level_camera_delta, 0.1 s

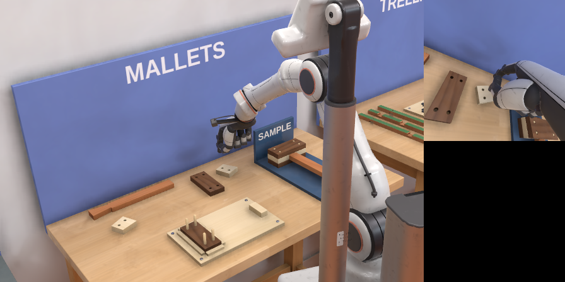R 20 898 1638, 2 100 -1, -30 2 95, 0, tips 46 111 134, 41 156 172, 8 57 91, -14 53 83, -31 53 78. Base. Camera 973, -3 45 89, 100 6 0

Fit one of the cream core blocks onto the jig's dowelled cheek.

R502500507500483501500t500500499i500500500m500500500r500500500l501500499 B500500500
